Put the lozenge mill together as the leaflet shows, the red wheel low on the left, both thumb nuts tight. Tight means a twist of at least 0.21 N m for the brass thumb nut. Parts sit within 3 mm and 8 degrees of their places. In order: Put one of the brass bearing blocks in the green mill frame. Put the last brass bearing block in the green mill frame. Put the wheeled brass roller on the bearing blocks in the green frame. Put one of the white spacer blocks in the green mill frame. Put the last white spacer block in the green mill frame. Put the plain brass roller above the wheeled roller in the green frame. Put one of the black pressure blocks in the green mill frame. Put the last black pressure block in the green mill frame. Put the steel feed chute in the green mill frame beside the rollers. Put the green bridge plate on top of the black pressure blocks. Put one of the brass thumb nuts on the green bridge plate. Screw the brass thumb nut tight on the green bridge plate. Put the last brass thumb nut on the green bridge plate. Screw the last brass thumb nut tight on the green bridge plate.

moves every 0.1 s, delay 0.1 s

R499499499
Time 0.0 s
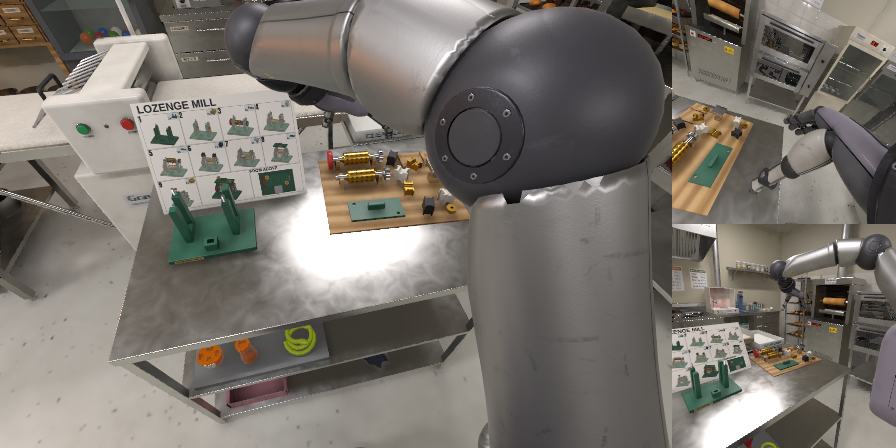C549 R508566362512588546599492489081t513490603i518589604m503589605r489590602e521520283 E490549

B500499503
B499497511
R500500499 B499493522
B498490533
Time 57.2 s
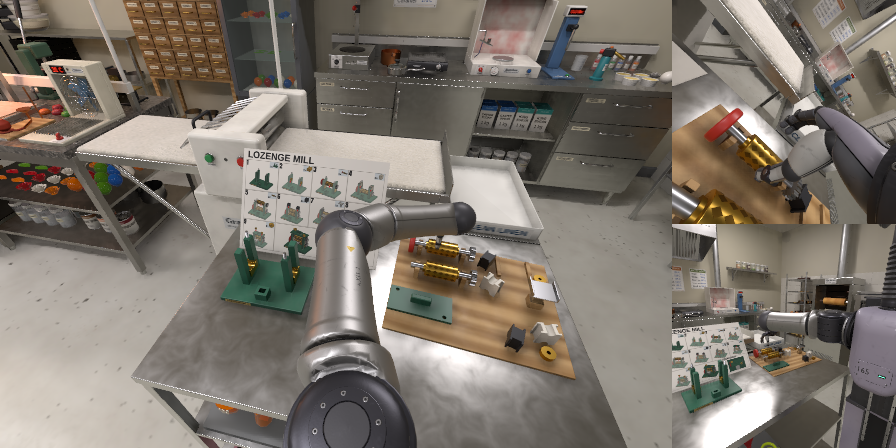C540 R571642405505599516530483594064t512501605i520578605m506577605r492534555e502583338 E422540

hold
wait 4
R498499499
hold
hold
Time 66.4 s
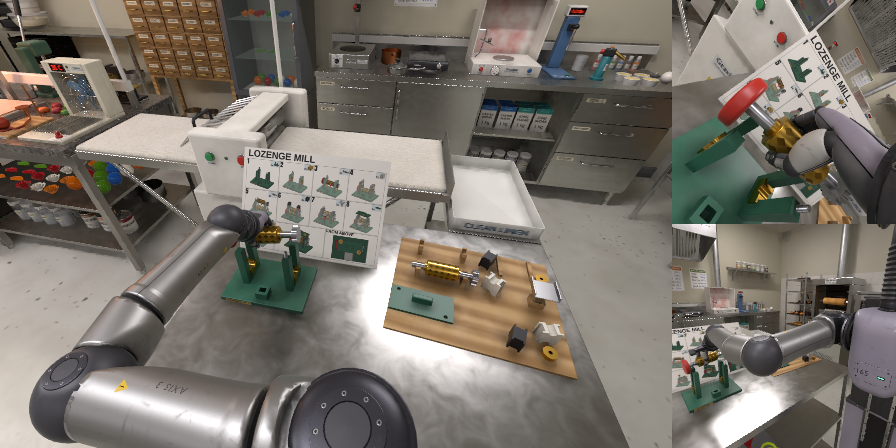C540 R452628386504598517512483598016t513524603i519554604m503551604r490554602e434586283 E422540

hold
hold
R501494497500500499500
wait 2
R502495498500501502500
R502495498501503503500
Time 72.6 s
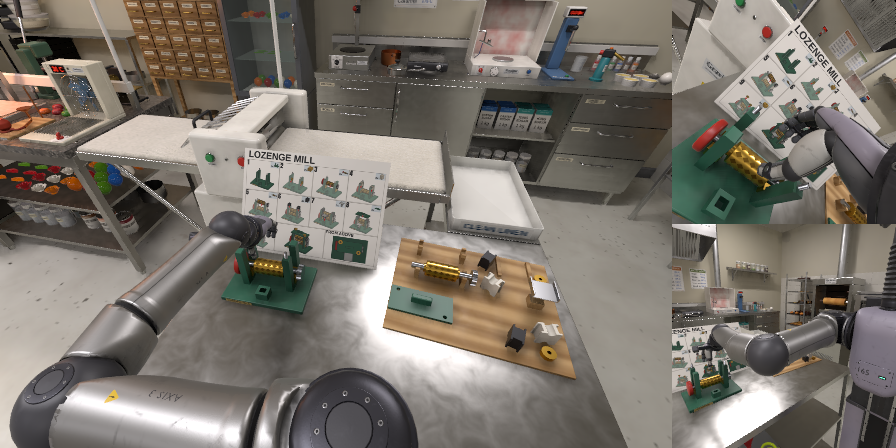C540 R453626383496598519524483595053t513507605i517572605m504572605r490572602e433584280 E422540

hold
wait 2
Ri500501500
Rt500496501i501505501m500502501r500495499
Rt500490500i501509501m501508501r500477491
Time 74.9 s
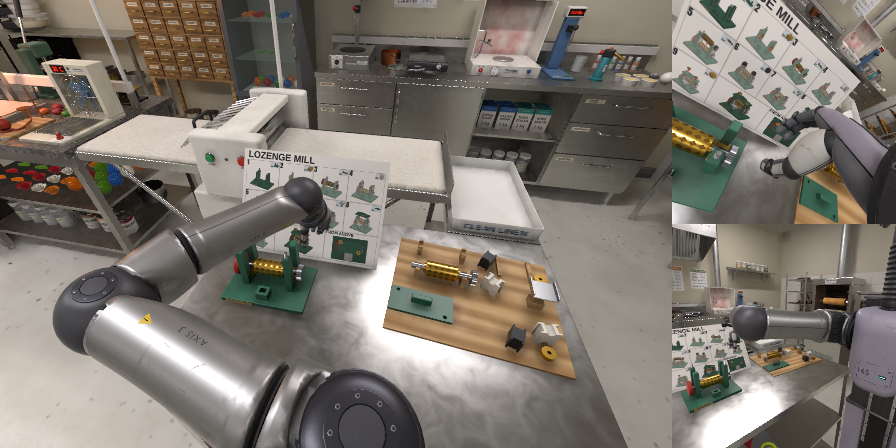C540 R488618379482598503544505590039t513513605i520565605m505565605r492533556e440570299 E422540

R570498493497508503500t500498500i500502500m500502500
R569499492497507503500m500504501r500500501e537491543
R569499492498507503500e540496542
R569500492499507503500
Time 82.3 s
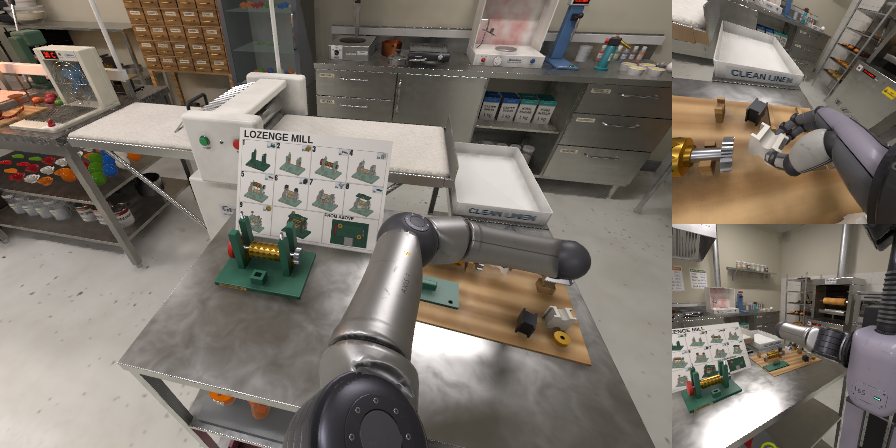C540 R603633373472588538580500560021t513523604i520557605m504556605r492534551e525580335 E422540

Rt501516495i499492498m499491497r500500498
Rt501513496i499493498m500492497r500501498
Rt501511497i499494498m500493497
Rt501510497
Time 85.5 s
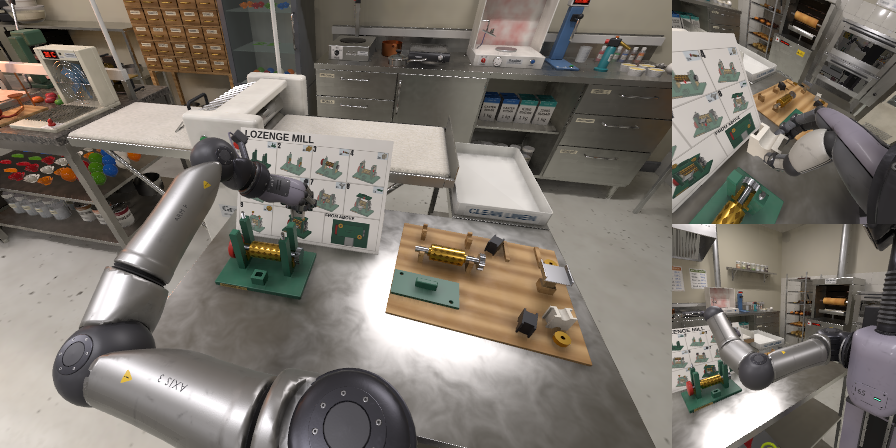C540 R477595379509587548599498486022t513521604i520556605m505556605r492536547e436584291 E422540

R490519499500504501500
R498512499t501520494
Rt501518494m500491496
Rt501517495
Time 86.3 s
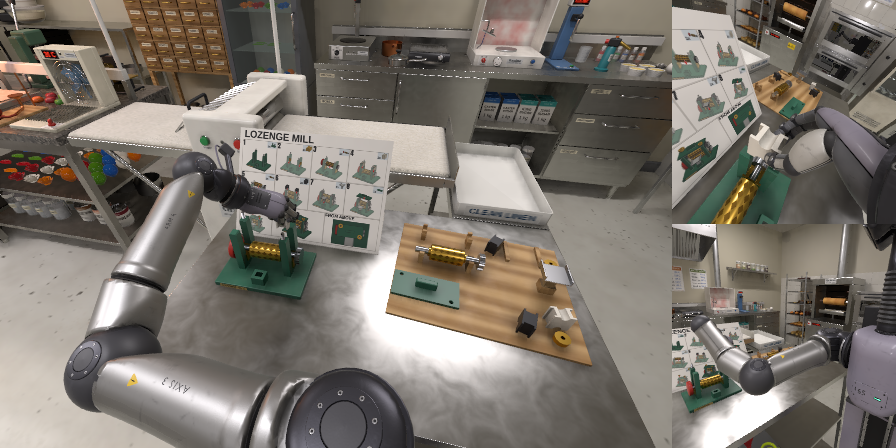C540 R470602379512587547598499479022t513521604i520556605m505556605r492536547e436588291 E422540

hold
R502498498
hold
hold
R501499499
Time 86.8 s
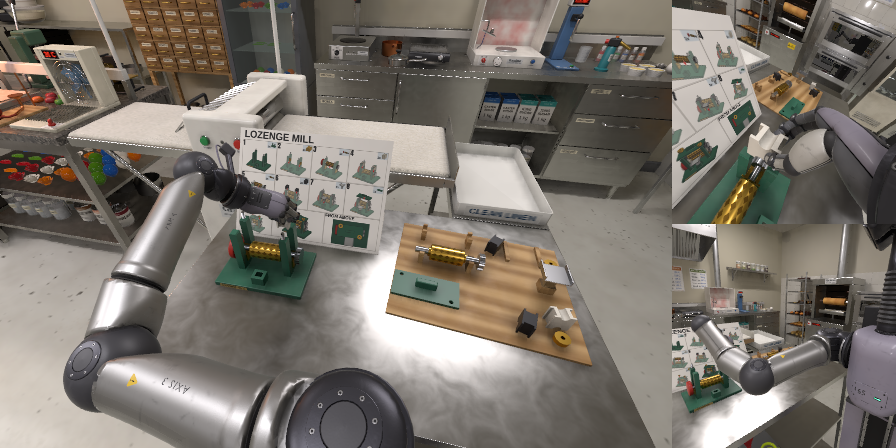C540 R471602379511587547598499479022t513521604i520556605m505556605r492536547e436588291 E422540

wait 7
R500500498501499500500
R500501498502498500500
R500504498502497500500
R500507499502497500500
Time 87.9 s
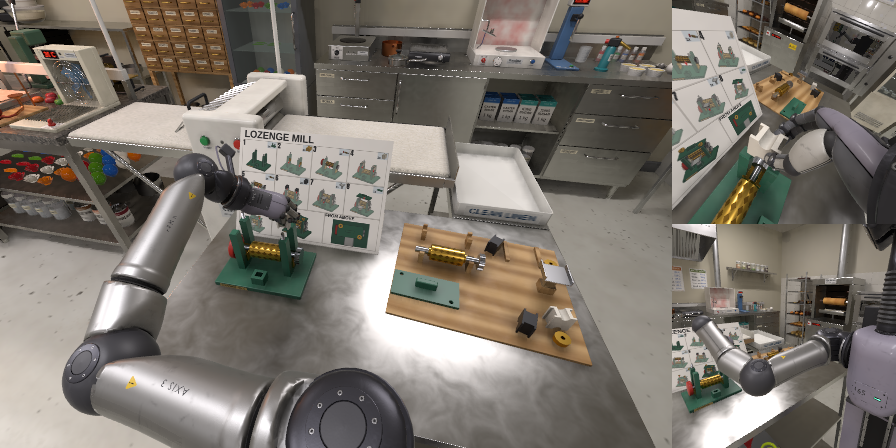C540 R471603379511587548598499480022t513521604i520556605m505556605r492536547e436588290 E422540

R500512499
R501516499
R500517499
R500516499
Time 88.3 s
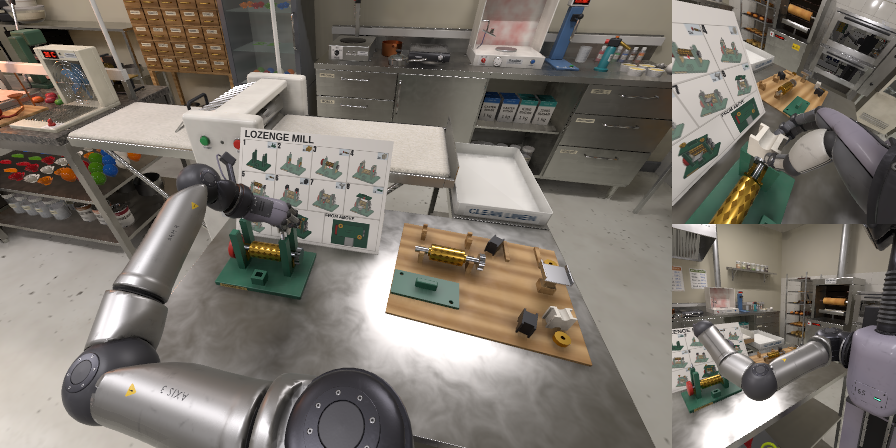C540 R471607379510586550598499482022t513521604i520556605m505556605r492536547e436590288 E422540

R500517498e502512498
R501521498
R501528499500500499500
R501534499
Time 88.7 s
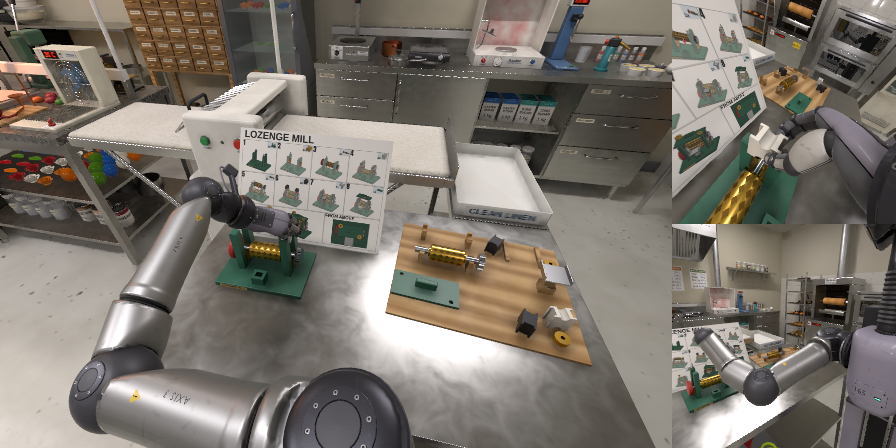C540 R470614379510586550598499482022t513521604i520556605m505556605r492536547e436594287 E422540

R500534499500500499500t501516495
R500530498e505517498
R501522499
R501516499t501513497i499494499m500494498
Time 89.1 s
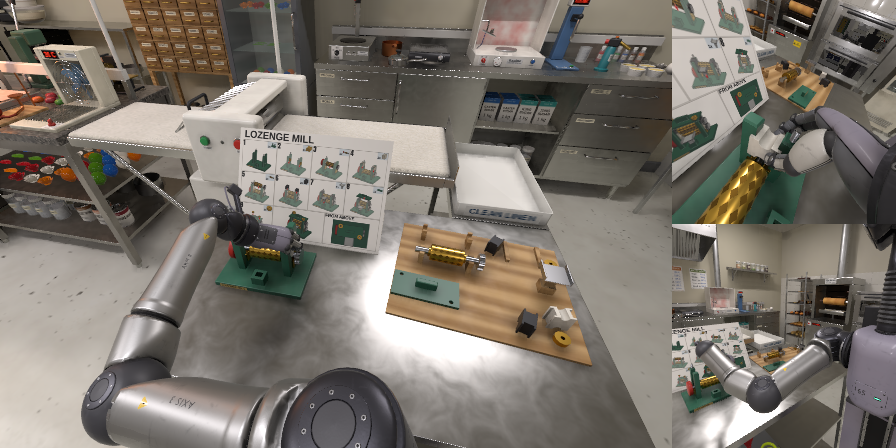C540 R471625379511586550598498482022t513521604i520556605m505556605r492536547e438599286 E422540

R501509499t500504499i500498499m500498499
Rt500499500i500501500m500501500
Rt500498500i500502500m500502500
Rt500497500i500503500m500503500
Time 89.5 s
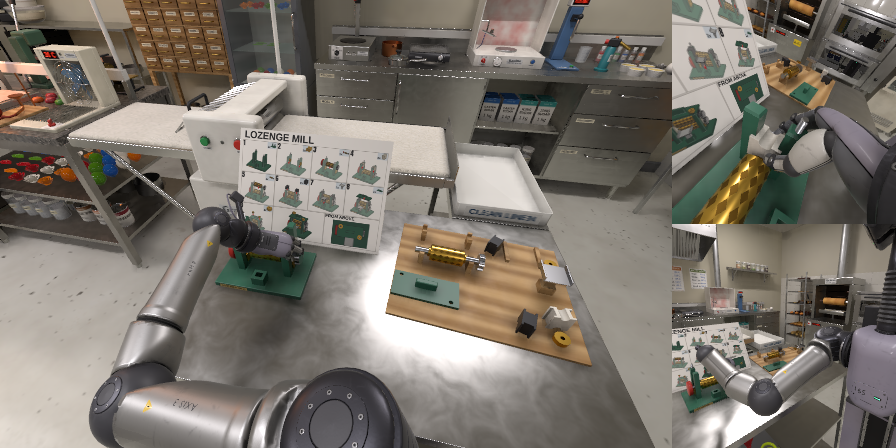C540 R471628379511586550598498482025t513520604i520557605m505557605r492536547e439602286 E422540

Rt500496500i500504500m500504500
Rt500495500i500505500m500506500r500499504
Rt500497500i500504500r500498505
Rr500498505
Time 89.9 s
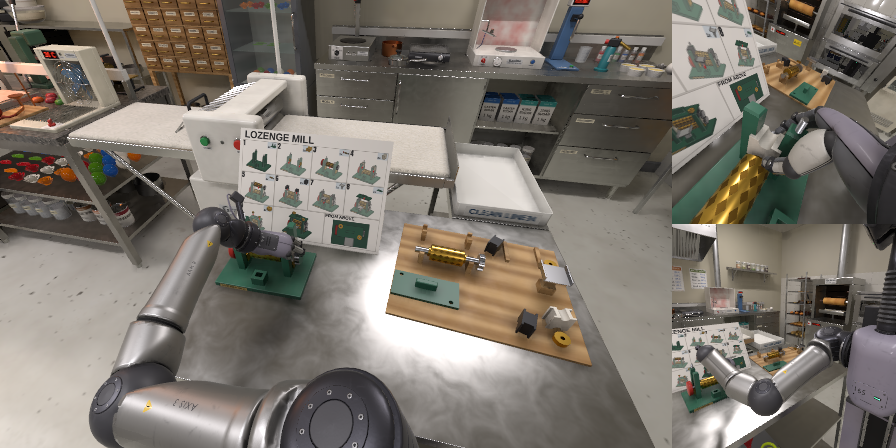C540 R471628379511586550598498482035t513515604i520562605m505562605r492535549e439602286 E422540

Rr500499504
Rr500500503
hold
hold
R498491491r500500501
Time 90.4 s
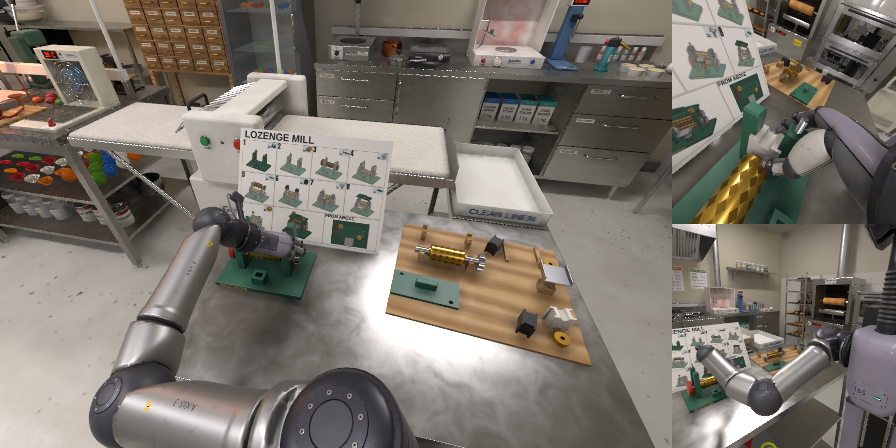C540 R471628379511586550598498482037t513514604i520564605m505564605r492534555e439602286 E422540

R497483483t500496500i500504500m500504500
R495474475500501500500t500494500i500506500m500506500
R497469471501502501500
R505469472502508503500e493487484
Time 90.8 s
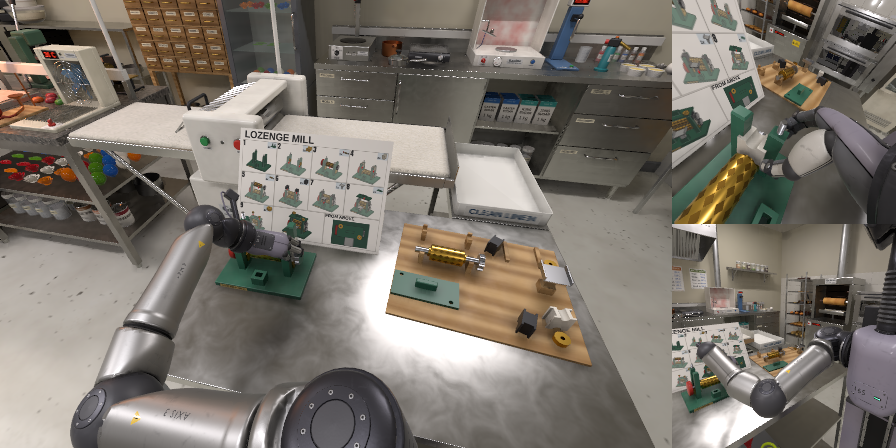C540 R469623374511586550598498482045t513511604i520568605m505568605r492534555e437600282 E422540

R517471476503514506500e495487493
R529477480503519508500e498490505
R539482484503521509500
R548487485502522508500
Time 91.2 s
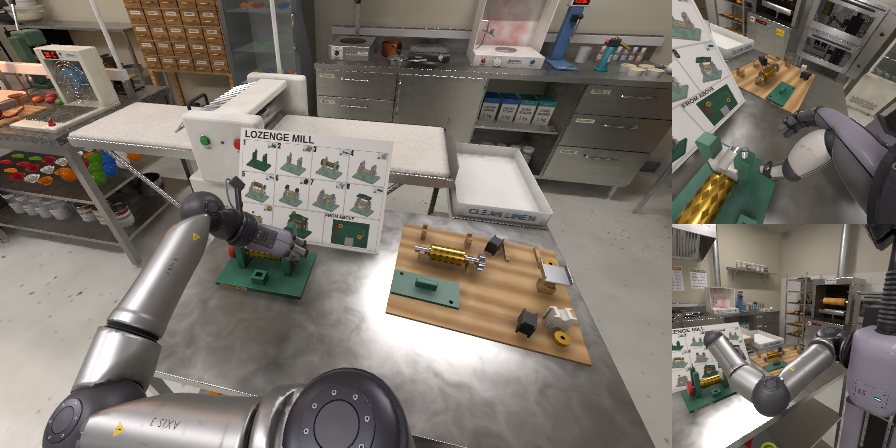C540 R475614366513585551594506467048t513509604i520570605m505570605r492534555e435595279 E422540

R556489485502522508500e502489523
R562492484501522507500e505491529
R565494485500521507500e508492535
R567496486500520505500e510492537
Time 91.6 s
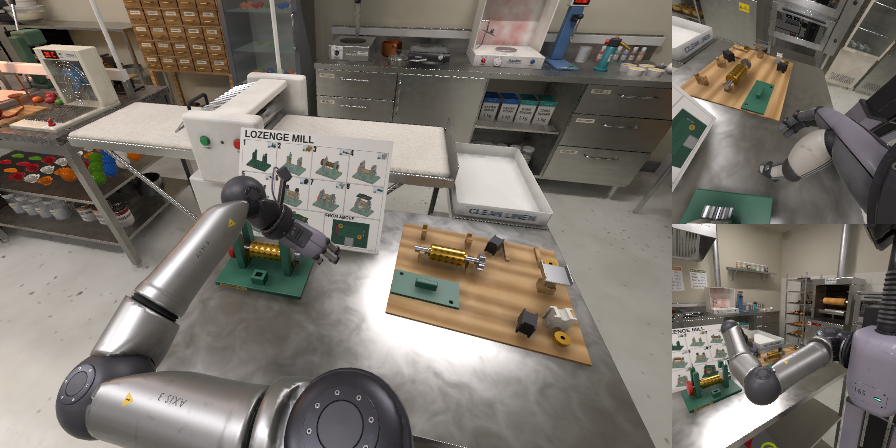C540 R494610361517586548582515445048t513509604i520570605m505570605r492534555e436592286 E422540

R567498486499519504500e515493542
R567499487499518503500e518493543
R567500487499517503500e523493546
R568501488498517502500e528493548
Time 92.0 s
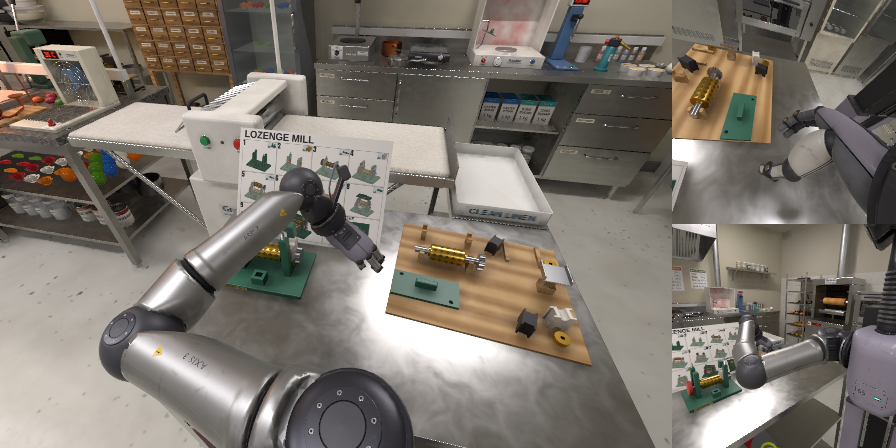C540 R517610357523587543567518428048t513509604i520570605m505570605r492534555e440589299 E422540

R568502488498516501500e533494548
R568503488498516500500e538496547
R567503488498516499500
R567504489497517498500
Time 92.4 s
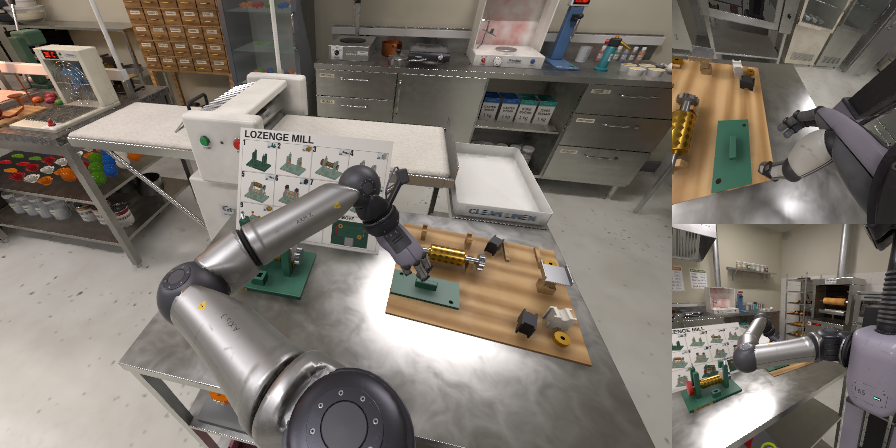C540 R539611353529589536552517416048t513509604i520570605m505570605r492534555e450587315 E422540

R567504489497517497500
R567506490497517496500
R567506490497517495500e557504531
R566507490496518494500
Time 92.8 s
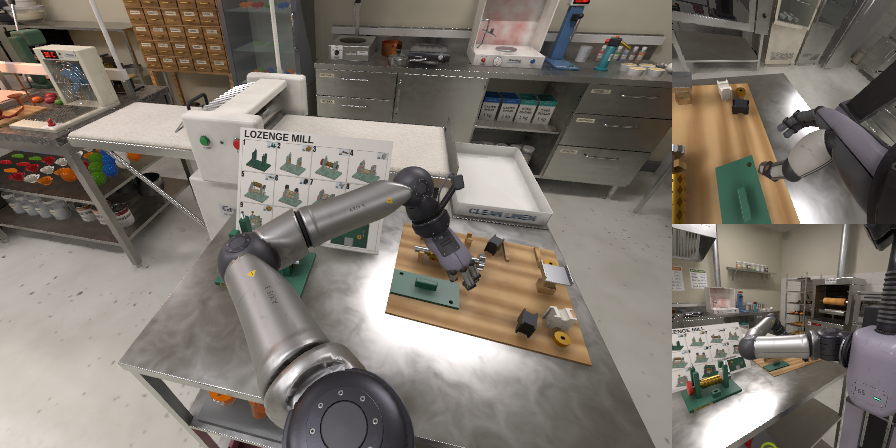C540 R562613349538589526535512407048t513509604i520570605m505570605r492534555e466585328 E422540

R566508490496519493500
R564509491496520492500
R561510492497520491500
R555511493497521491500
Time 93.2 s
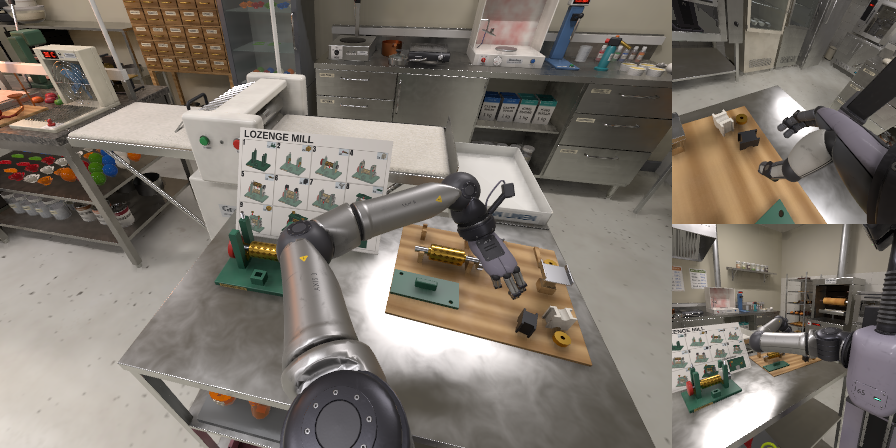C540 R585616346549587511514505401048t513509604i520570605m505570605r492534555e486586336 E422540

R549512494497521490500
R541515495496519489500
R533517496497516489500
R521520498498511491500
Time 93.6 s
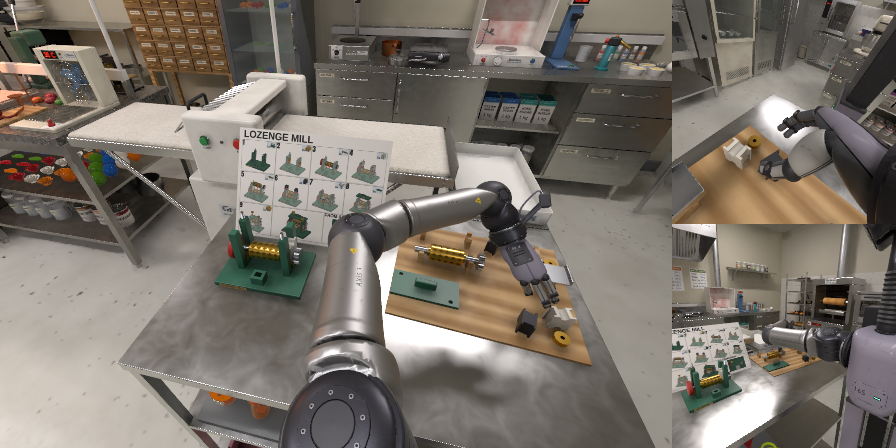C540 R601621343559581494490500400048t513509604i520570605m505570605r492534555e507584338 E422540

R511521499
R503516499
hold
hold
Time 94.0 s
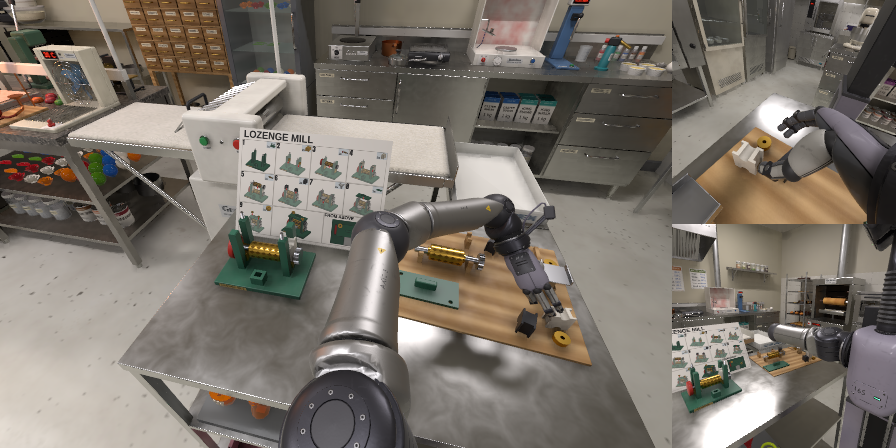C540 R606627343563577489483500401048t513509604i520570605m505570605r492534555e516582337 E422540

Rt500503500i500497500m500497500
Rt500510500i499496500m500496500r500500499
Rt500503500i500498500m500497500r499500500
Rt500510499i500495500m500495499r500500499
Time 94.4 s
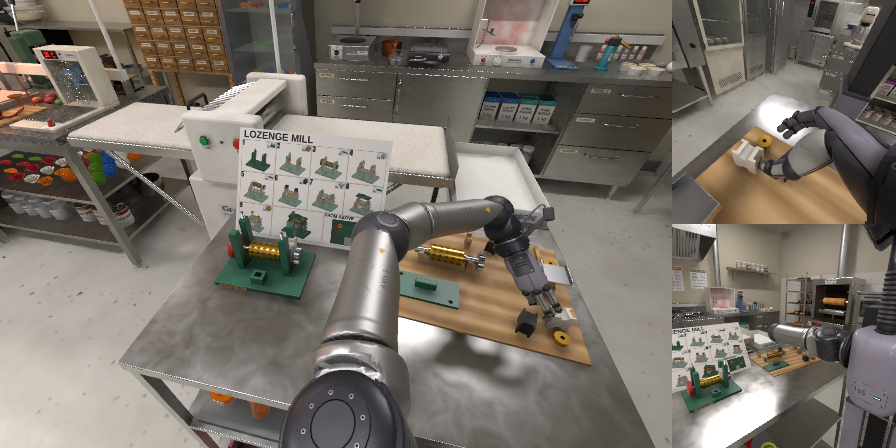C540 R606628343563577489483500401040t513514604i520567605m505567605r492534555e516582337 E422540

Rt500498500i501500500m501500500r500500501
Rt500497500i500501500m500501500
hold
hold
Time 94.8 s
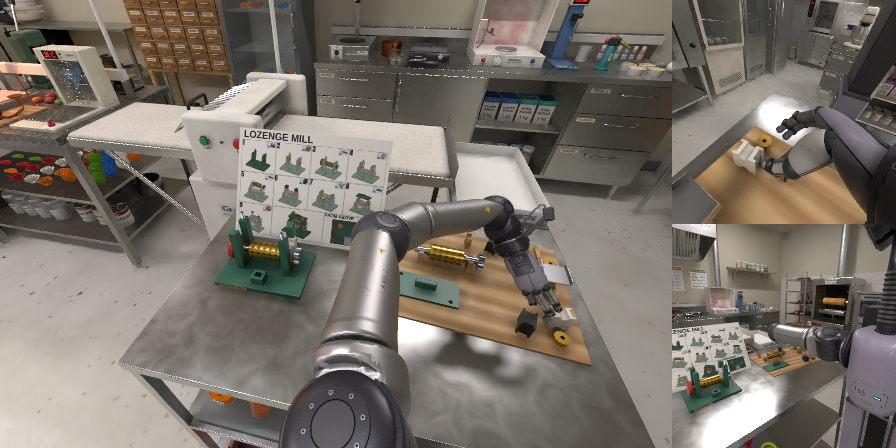C540 R606628343563577489483500401040t513514604i520566605m505566605r492534556e516582337 E422540

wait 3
R498499499
hold
hold
R498499499
hold
hold
R506508499
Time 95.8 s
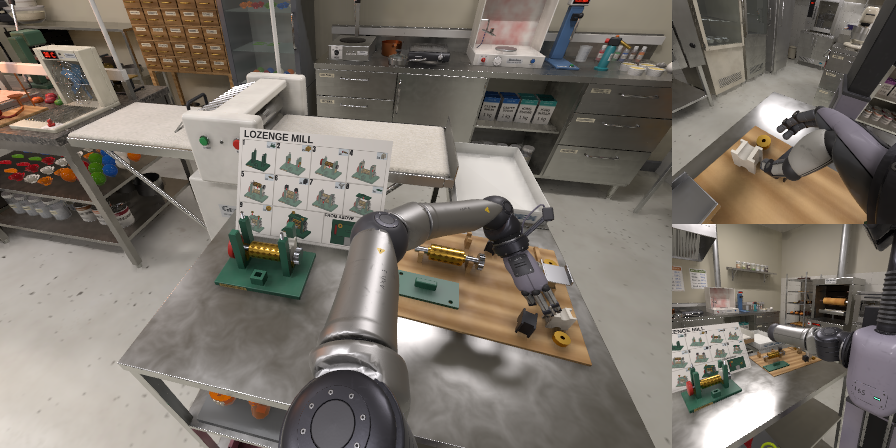C540 R605628343563577489483500401041t513513604i520567605m505566605r492534556e516582337 E422540

R513517498
R518523498
R517524498501500499500
R513522499
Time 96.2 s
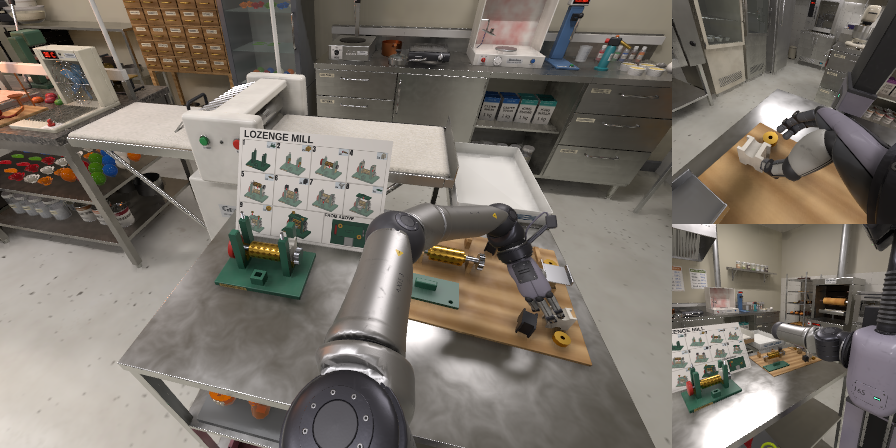C540 R610633343563577489483499401041t513513604i520567605m505566605r492534556e521581336 E422540

R509518499
R505512499
hold
hold
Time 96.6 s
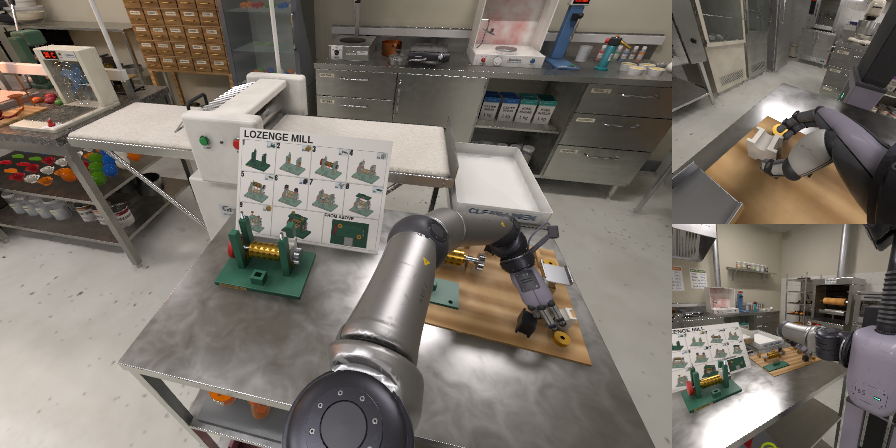C540 R613639343564576489483500401041t513513604i520567605m505566605r492534556e529581333 E422540

Rt500504500i500496500m500496500
Rt500511500i500488500m500489500
R499499499t500509499i500496499m500497499r500500499
Rt501520495i499491498m500492497r500500498
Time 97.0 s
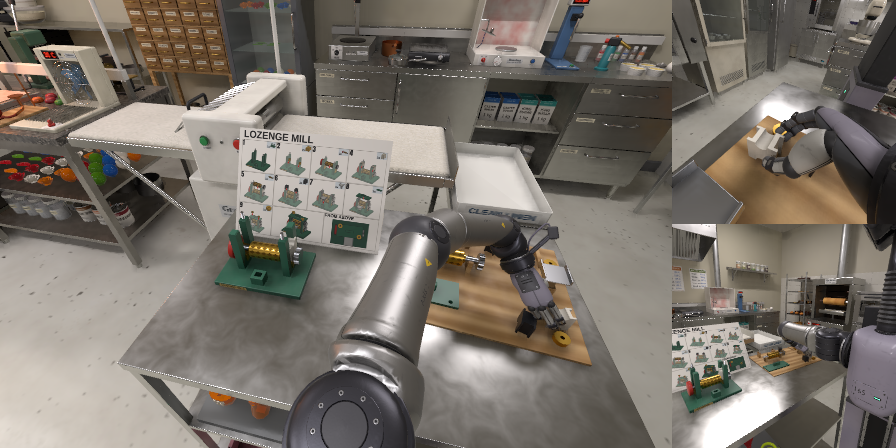C540 R613640343564576489483500401028t513519604i520560605m505560605r492534556e530581333 E422540

Rt503529489i498486496m500487495r500500497
Rt502521493i499488497m500488497
R499497499t502518494m499490497r500500498
R499489499r500500498
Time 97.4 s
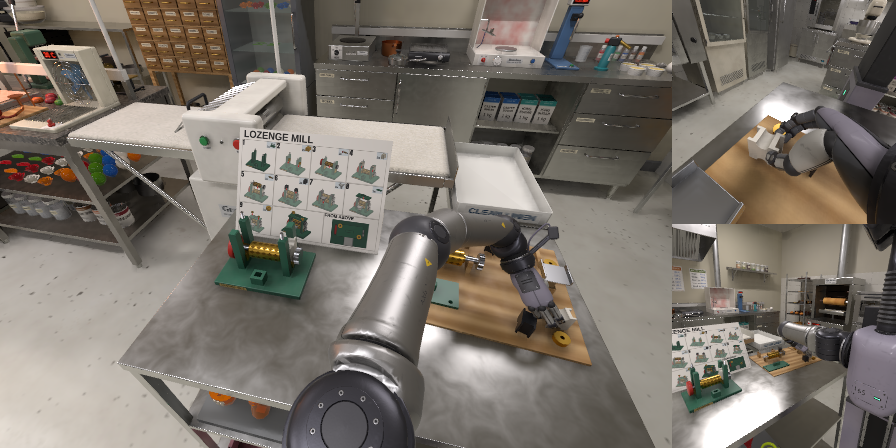C540 R613640343564576489483500401022t513524603i520558605m506558604r492534553e530581333 E422540

R499478499r500500498
R498470499m500491497r500500498
R498467499
R498475499r500500498
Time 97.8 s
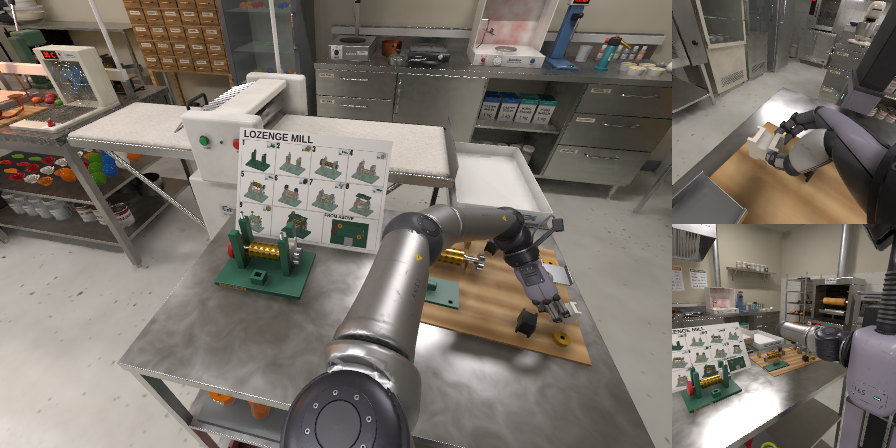C540 R613633343564576490483501401022t513524604i520558605m505558604r492534551e527580334 E422540

hold
hold
R499497499r500501498
hold
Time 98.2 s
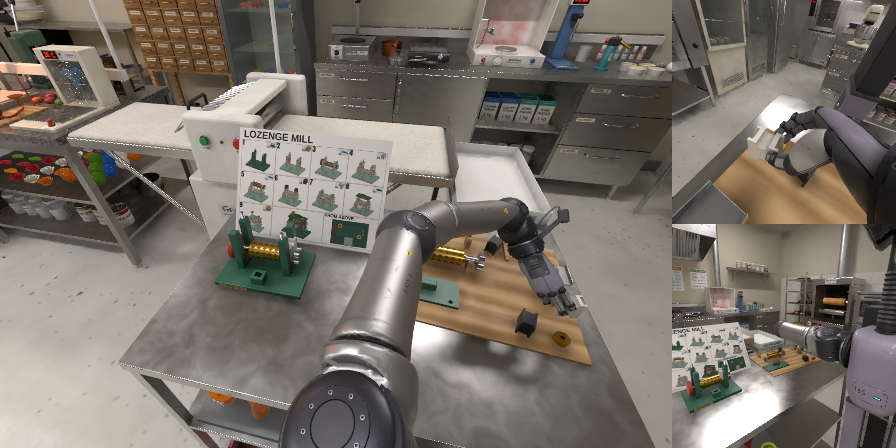C540 R613628343564576489483500401022t513524604i520558605m505558604r492534549e525580335 E422540

hold
hold
R491493500500496500500r500501500
R481487502500491500500
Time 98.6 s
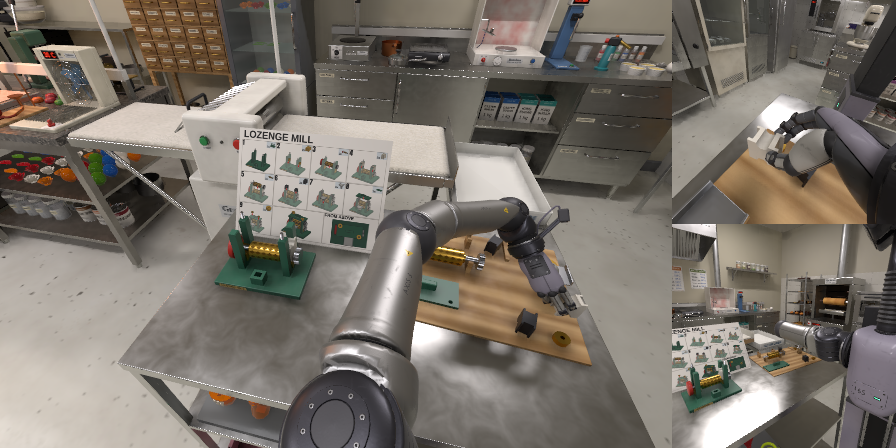C540 R613628343564576490483500401022t513524604i520558605m505558604r492535547e525580335 E422540

R465481505500485500500
R452478508500481500500
R442477511500479499500
R436478513500479499500
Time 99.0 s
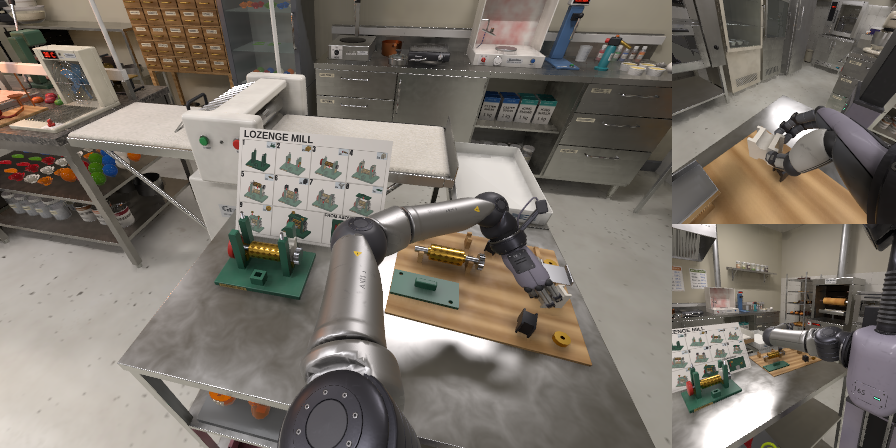C540 R602623345564577500500500400022t513524604i520558605m505558604r492536547e508586338 E422540

R432480514500481500500t503522492i498488497m500489496r500501499
R431481515500482500500t503525490i498487497m500488496
R430483515500484500500t504528488i498485496m499486495
R430484514500485500500
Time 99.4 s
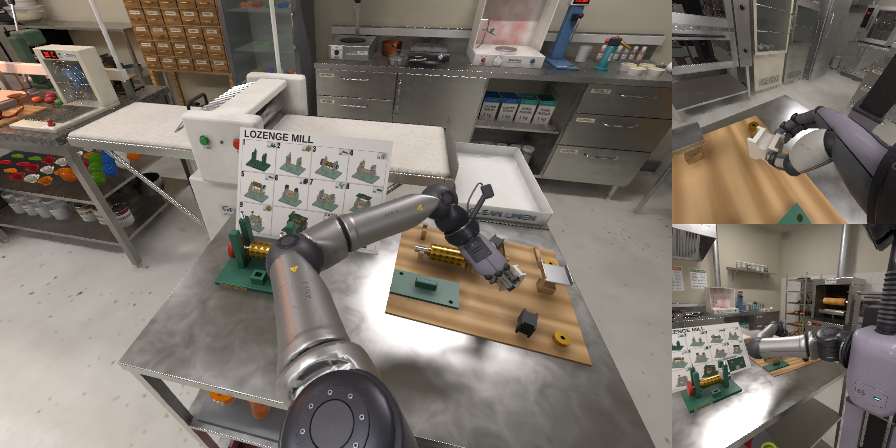C540 R580616351563576515523500403021t513524604i520558605m506558604r492536547e482592334 E422540

R430485514500486500500t504530487i498483494m499484494
R431485514500486500500t503529488i498484495m500485495e450502467
R431486515500486500500t503528488m500486495e456503466
R431487515500487500500t503527489i499485496m500487495e461503465
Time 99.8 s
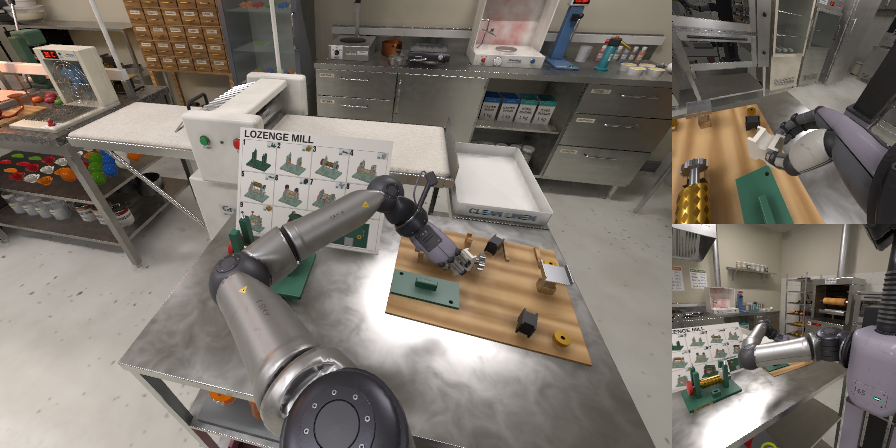C540 R556611356560576526539500408021t513524604i519558605m505557605r492536546e462592325 E422540

R431487515500487500500t502524490i499487496m500488495e465501465
R431487515500487500500t502523492m500489496e468497465
R431488515500487500500t502521493i499488497e473497467
R431488515500487500500t501517495i500491498m500491497e476496468
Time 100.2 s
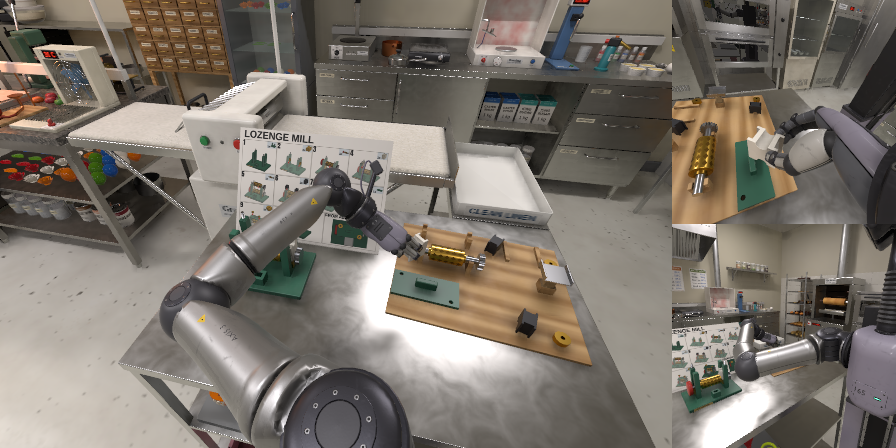C540 R533607362555576535553500415021t513523604i519557605m505557605r492536546e450593313 E422540

R431489515500487500500t501514496i500493498m500493498e480496471
R431489515500487500500t501516496i499492498e483495473
R430489515500487500500t501513496i499494498m499494498e486495476
R430490515500487500500e488492479
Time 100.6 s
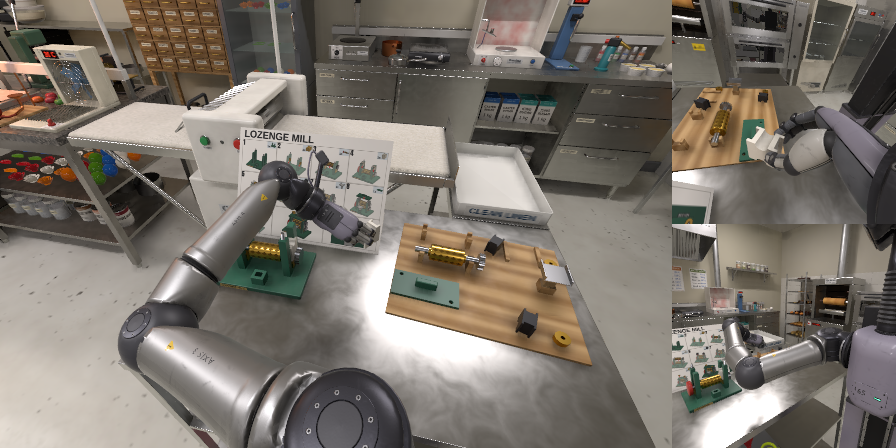C540 R510604368549576543565500424022t512523604i520557605m506557605r492536546e442592302 E422540

R431491515500486500500t501516495i499493498m499493497e490492482
R431491514500486501500e492491486
R431491515500485501500t502520494i499491498m500491497e494491489
R431491515500485501500t502521493i499490498m500490497e496490494
